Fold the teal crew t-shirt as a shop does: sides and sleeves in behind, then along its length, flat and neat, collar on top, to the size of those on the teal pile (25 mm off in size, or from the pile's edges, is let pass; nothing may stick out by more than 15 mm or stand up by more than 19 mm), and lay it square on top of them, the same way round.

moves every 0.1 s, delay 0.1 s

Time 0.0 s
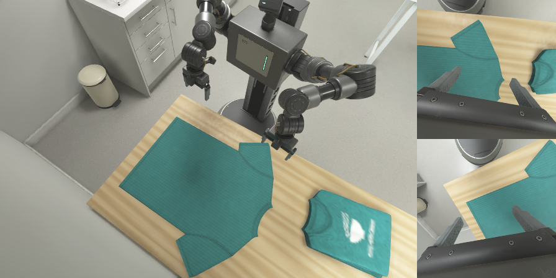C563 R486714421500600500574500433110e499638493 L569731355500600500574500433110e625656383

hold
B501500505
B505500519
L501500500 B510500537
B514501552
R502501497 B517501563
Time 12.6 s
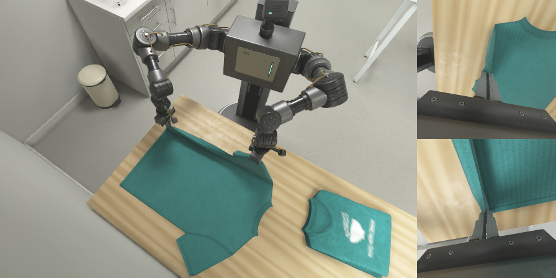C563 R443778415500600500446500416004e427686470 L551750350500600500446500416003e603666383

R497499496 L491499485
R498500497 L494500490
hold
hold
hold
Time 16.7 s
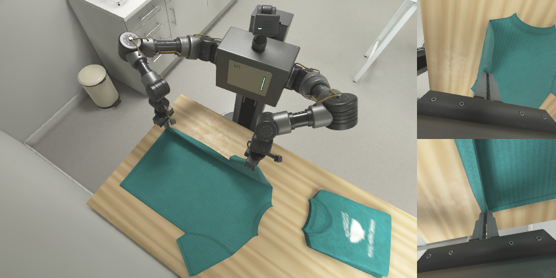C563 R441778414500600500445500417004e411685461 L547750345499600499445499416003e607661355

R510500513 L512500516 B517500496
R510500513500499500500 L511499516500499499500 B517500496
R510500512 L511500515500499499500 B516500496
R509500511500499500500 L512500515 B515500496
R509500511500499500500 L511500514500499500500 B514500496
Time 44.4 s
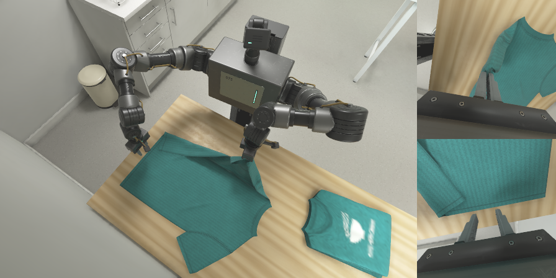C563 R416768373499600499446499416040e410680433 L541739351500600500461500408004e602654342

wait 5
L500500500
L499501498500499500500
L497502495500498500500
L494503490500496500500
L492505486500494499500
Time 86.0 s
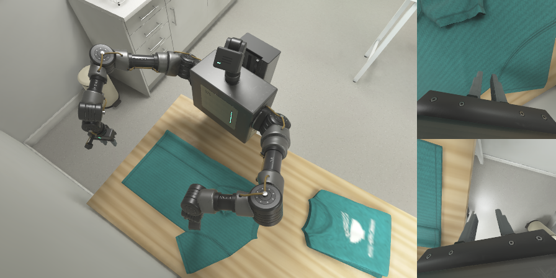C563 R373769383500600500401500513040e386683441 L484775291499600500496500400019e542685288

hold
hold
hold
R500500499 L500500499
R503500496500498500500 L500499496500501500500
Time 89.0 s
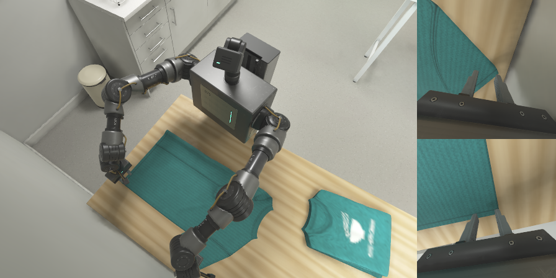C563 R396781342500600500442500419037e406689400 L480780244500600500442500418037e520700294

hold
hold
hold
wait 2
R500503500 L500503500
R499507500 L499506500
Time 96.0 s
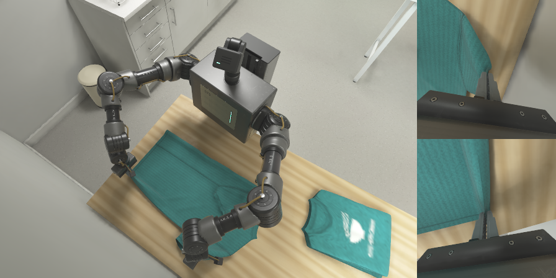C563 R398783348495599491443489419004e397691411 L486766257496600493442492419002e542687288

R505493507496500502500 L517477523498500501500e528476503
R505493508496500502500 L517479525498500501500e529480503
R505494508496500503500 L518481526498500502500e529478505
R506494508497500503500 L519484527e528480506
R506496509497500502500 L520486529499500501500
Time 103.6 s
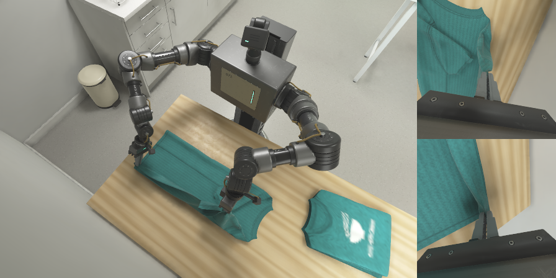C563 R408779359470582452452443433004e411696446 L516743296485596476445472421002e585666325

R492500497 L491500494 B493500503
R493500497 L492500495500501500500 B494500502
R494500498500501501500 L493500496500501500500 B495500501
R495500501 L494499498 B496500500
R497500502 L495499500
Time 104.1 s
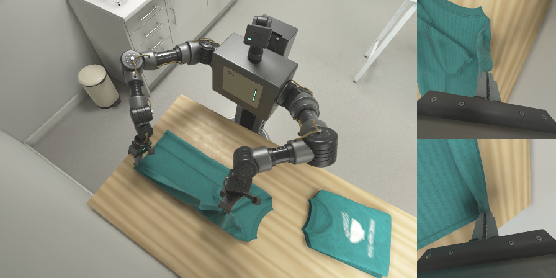C563 R407780360470582452452443433004e413696447 L515743296485596476445471422002e585667329

hold
hold
hold
R500499500 L501500500
hold
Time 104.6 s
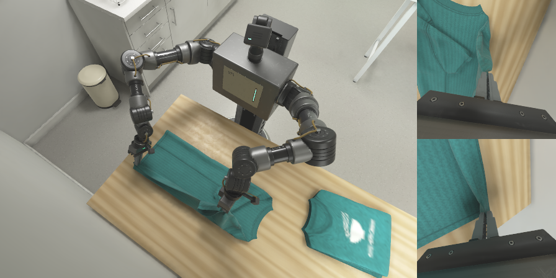C563 R407780360469582452452443433004e413696448 L514743296485596475445471422002e584667329

hold
hold
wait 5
R501498500499500501500 L502505503499500501500
R502497501498501501500 L505510506
R503498502497501502500 L509512510498501502500
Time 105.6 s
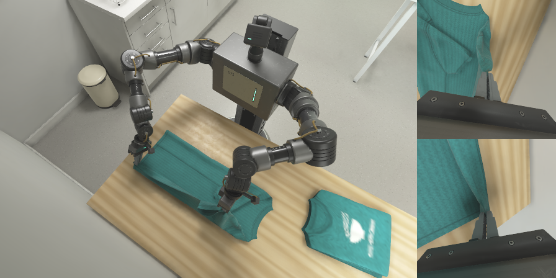C563 R407779360469581451452442434004e413696448 L515745297484595475445470422002e585667328

R503500503497500502500 L511510514496500502500
R503501504496500502500 L513509518495500503500
R503501505496500503500 L513510520495500503500
R503502506495500503500 L514512521495500504500
R503503505495500503500 L514514520495500504500
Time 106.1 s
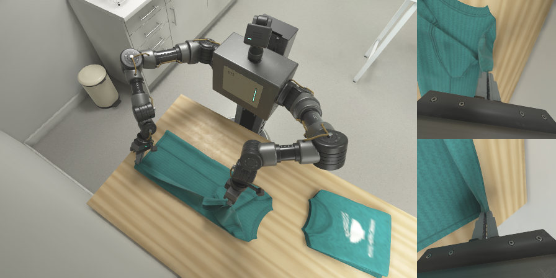C563 R408779362465577447455436438004e412697451 L521750305479592467446461425002e594669326

R503503504495500503500 L514516519495500504500
R503503504495500503500 L513517518495500503500e507503498
R503504504495500503500 L512518517495500503500
R502504504495500503500 L511519516495500503500
R502504503496500503500 L511520515495500503500
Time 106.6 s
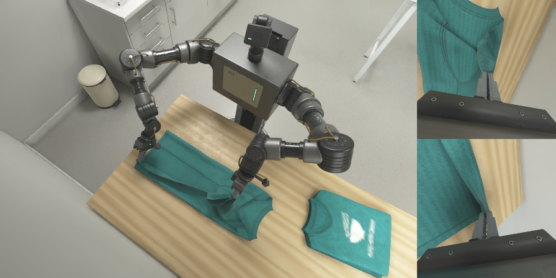C563 R410781364461571441458429443004e410700454 L527759314474588460449452429002e597672325

R502504503496500503500 L510521514495500503500
R502504503496500503500 L508520512495500503500
R502504503496500502500 L506518510495501503500
R501503502497500502500 L504513507
R500502501498500501500 L503509504498500501500
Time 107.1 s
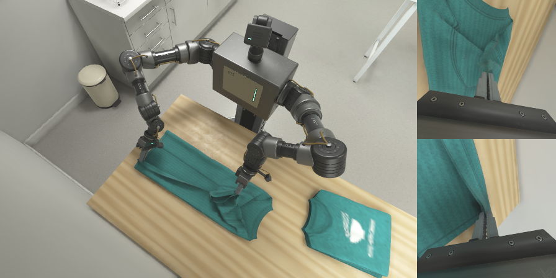C563 R410783365459566437460425448004e409703456 L531767319469583453451444433002e594676323

L502505502
hold
hold
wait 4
L498497497
L496495493
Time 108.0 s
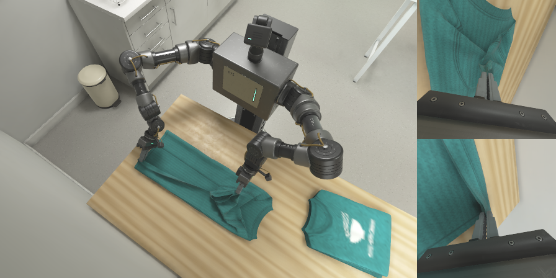C563 R410783366459565436461424448004e408704456 L531769320469582452452443433002e593677322

L492492488502500499500
L490490485503500498500e507495502
L488488483503500498500
L488487482503500498500
L487486482503500499500
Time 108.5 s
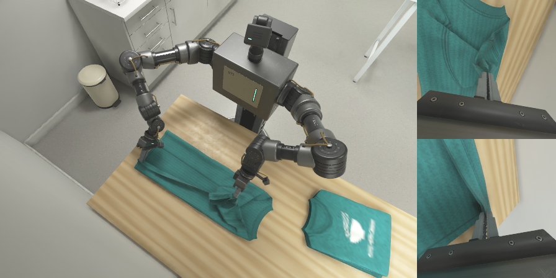C563 R410783366459565436461424448004e408704456 L527765313471585455450447431002e595676323

L487486482503500499500
L488487482503500498500
L488488483503500498500
R500500500 L490490487
L493493491501500499500
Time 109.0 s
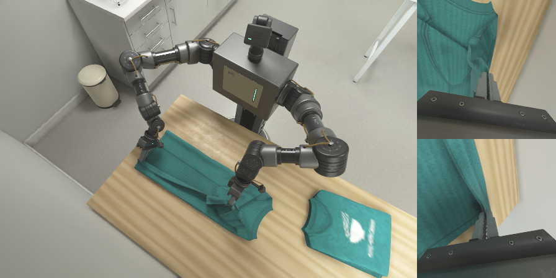C563 R410783366458565436461424448004e408704456 L522759305474588460449452429002e595675323

L498498496500500500500
R501500500499500501500 L502503501
L505509506498500501500
L506513509497500501500
R500501501 L507516510497500502500e501504498
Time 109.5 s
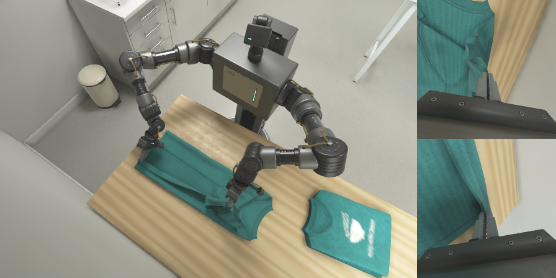C563 R411783365458564436462423449004e408704456 L521759304474587459449451429002e594676323

R500501501499500500500 L508517511497500502500
R500501501 L509517511496500503500
R500501501 L508517511496500503500
R500501501499500501500 L508518510497500502500
L507518510497500502500
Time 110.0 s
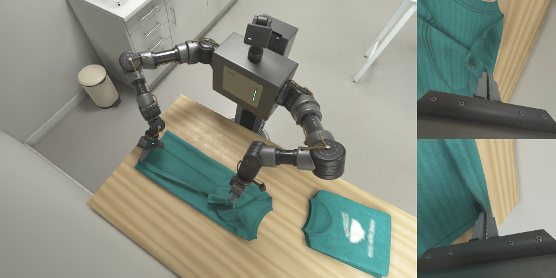C563 R411784366458564435462423449004e408705457 L525768310470584454451445432002e594679321

R500501501 L507518510496500502500
R500501501 L506517510496500502500
R500501501499500501500 L506517509496500502500e494515494
R500501500 L506516508497500502500e496521493
L506515507497500502500e495520494
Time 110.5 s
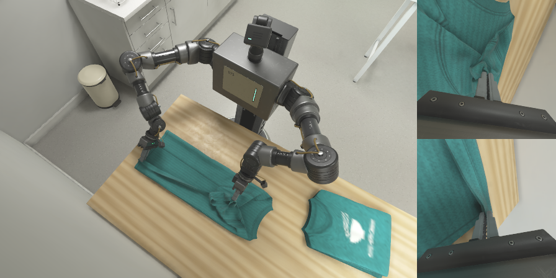C563 R411784366457562434463422450004e408706457 L528776314467580449453440436002e591687319

R501501500 L504512506497500502500
R501501501499500500500 L503509504497500502500
L502506503
L501503501
hold
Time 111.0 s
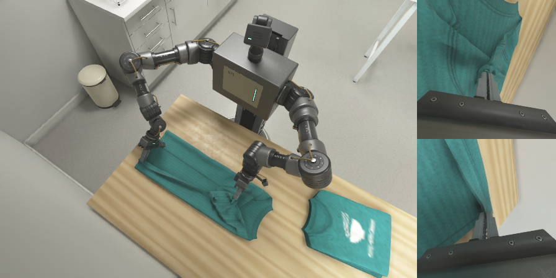C563 R411785366457562434463421451004e408707457 L529781316465577446455436438002e589691318

hold
hold
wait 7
L500500501500500500507
L501499502500500500515
L501499502501500499500
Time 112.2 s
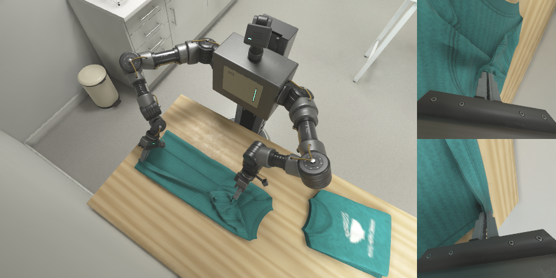C563 R411785366457562434463421451004e408707457 L529781316465577446455436438014e588691318

L501499502501500499509
L501499501501500499500
L501499502501500500509
L501499502501500500500
L502499503502500499500
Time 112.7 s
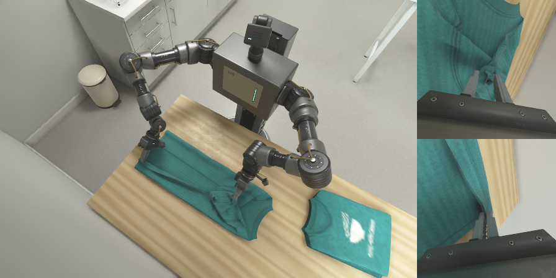C563 R411785366457562434463421451004e408707457 L530781317466578448454438437035e589690318

L504496506504500497500
L506492509507500495503
L507490511509500494500
L508490512510500494500
L507490512510500494500
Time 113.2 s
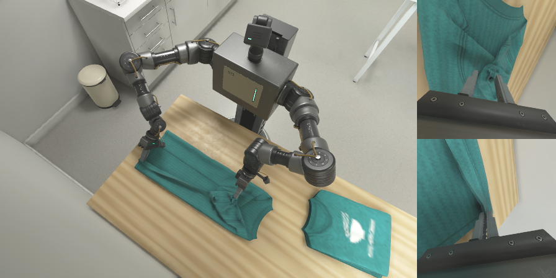C563 R411785366457562434463421451004e408707457 L532778320471584454451445432038e591686319

L507490512510500494500
L505491508508500495500
L502491503506500496503
L500489499507500495500
L498486497510500494504
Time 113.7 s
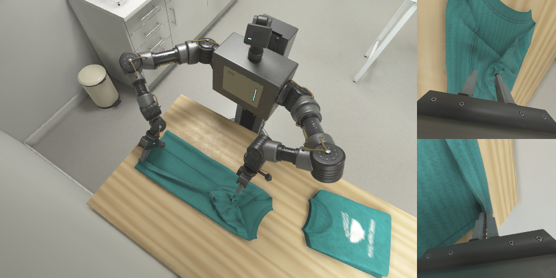C563 R411785366457562434463421451004e408707457 L535774325478592466447460425038e595681321

L496485495511500493500
L494486493512500493500
L492488489511500492500e491492504
L490490486512500492500e485495503
L488493483511500493500e480496503
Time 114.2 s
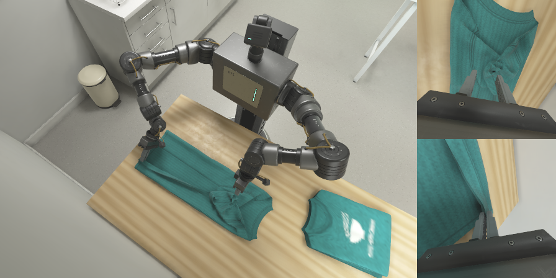C563 R411785366457562434463421451004e408707457 L532767321491598485443482420042e594677322

L487495482511500493503
L488497483508500495500
L491498487506500496500
L495499493
hold
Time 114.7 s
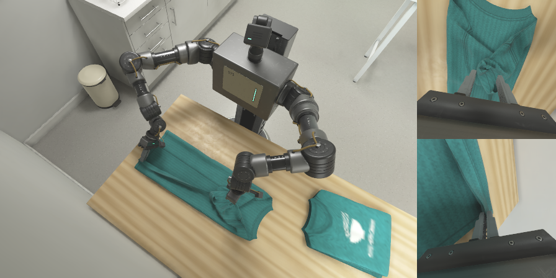C563 R411785366457562434463421451004e408707457 L527765313500600500442500419045e585677323

hold
hold
hold
hold
L499501501500498500504
L497503501500497500514
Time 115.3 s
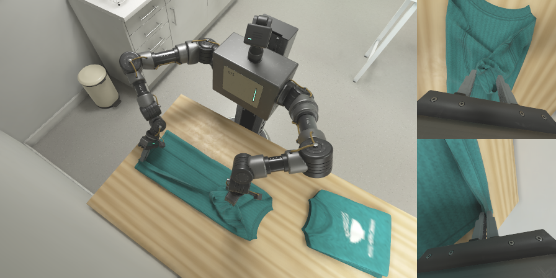C563 R411785366457562434463421451004e408707457 L527765313500600500442500419045e585677323

L495507502500494500500
L492509503500492500511
L491510504500491500500
L491510504500491500510
L492511505500490500500
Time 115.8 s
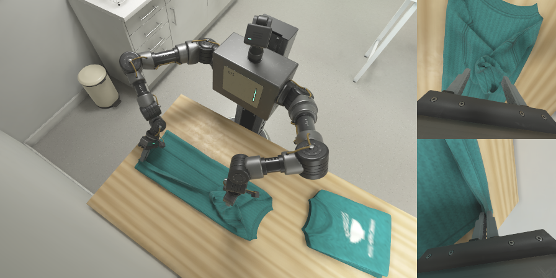C563 R411785366457562434463421451004e408707457 L523769315500600500452500412077e581680323

L492511504500490500510
L492511504500491500500
L492510504500492500505
L493507503500493500500
L495505502500495500500
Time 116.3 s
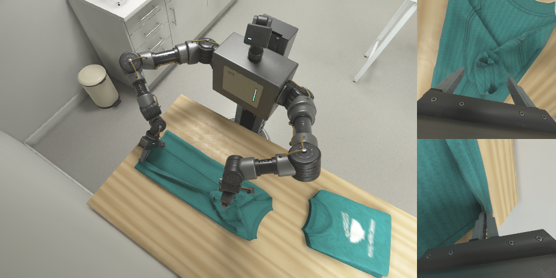C563 R411785366457562434463421451004e408707457 L520774317500600500466500406096e577684322

hold
hold
hold
L503501500500498500500
L506503500500497500497
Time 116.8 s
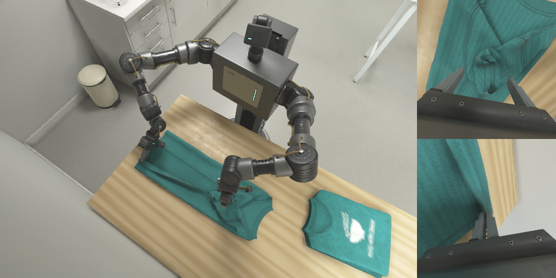C563 R411785366457562434463421451004e408707457 L519775317500600500469500405096e576685322

L510505500500495500500
L512507499500495501500
L512510499500494500500
L509512499500493500500
L507514500500493500500
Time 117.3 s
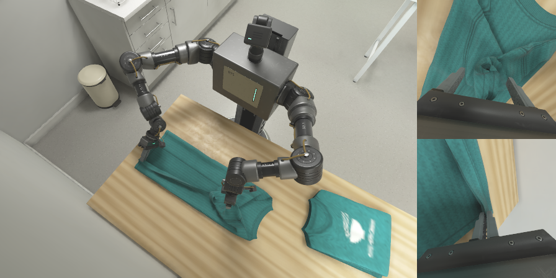C563 R411785366457562434463421451004e408707457 L523778317500600500477500403093e580687320

L505514500500494500500
L503513500500495500497
L502510500500496500500
hold
L500502500
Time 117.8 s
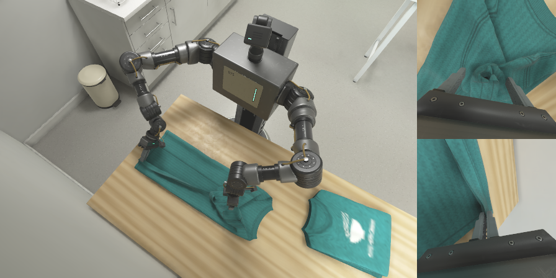C563 R411785366457562434463421451004e408707457 L525784316500600500486500401090e582692319

hold
L500500500500500500491
hold
hold
hold
L500500501500500500492
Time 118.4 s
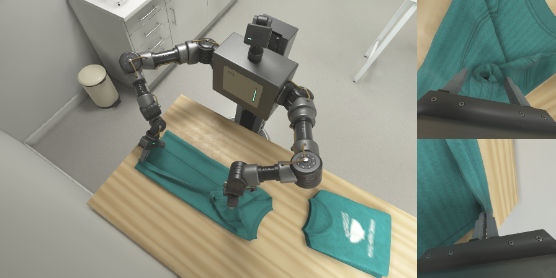C563 R411785366457562434463421451004e408707457 L525784316500600500486500401081e582692319

Le499497501
hold
hold
hold
L500499500500500500491
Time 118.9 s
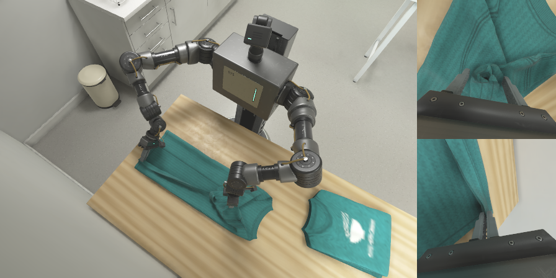C563 R411785366457562434463421451004e408707457 L525784317500600500486500401073e582691319

hold
L500500501500500500491
hold
L501500501500500500490
L501500501
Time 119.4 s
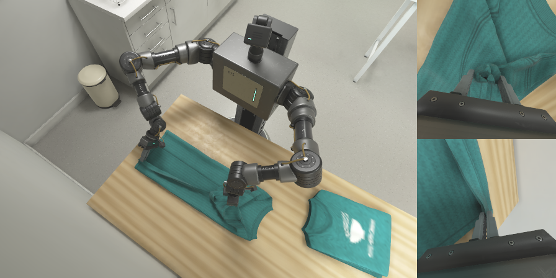C563 R411785366457562434463421451004e408707457 L525784317500600500486500401045e582691319

hold
L500500501
L500499501500500500490
hold
hold
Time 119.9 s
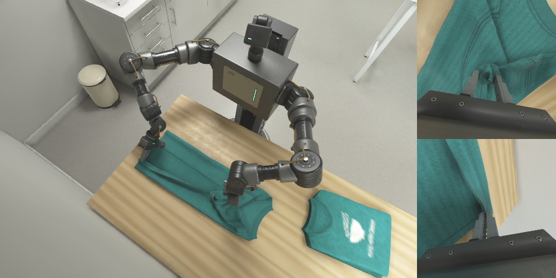C563 R411785366457562434463421451004e408707457 L525784317500600500486500401035e582691319

hold
L500500500500500500490
L500500501500500500490
hold
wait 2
L500500500500500500490
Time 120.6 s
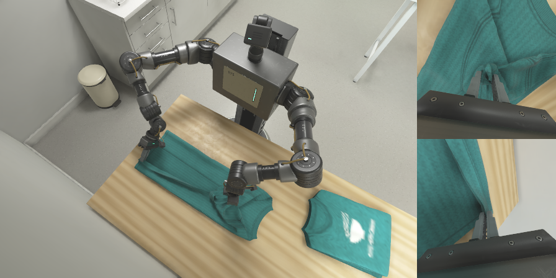C563 R411785366457562434463421451004e408707457 L525784317500600500486500401025e582691319

L500500501500500500490
L500500501500500500503
hold
hold
L501500500500500500494
hold
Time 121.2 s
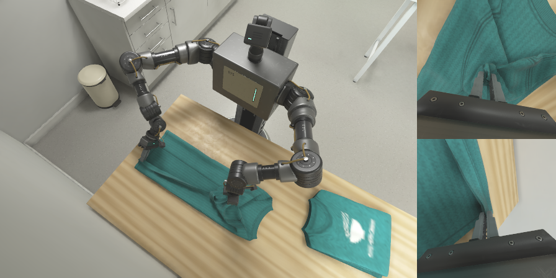C563 R411785366457562434463421451004e408707457 L525784318500600500486500401015e582691319

hold
hold
hold
hold
L500500501500500500495
hold
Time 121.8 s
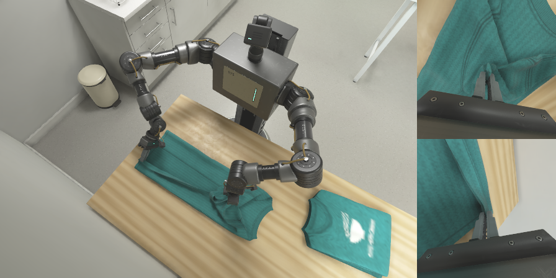C563 R411785366457562434463421451004e408707457 L525784318500600500486500401004e582691319

hold
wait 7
R499499500 L500495500499501500500
R499499500501500500500 L500490500
R499498499 L500483499498502501500
R500498499501500499500 L500478498497503501500
